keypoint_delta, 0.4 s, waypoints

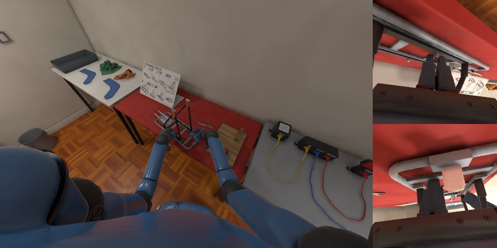R 39 780 514, -52 71 48, -68 0 -74, 0. L -109 767 535, 13 66 74, -99 1 17, 9. Base. Camera 805, 0 78 62, 100 0 0

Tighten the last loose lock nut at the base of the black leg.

R499506501504502502498502495 L458502520596501469570501453 B500500500
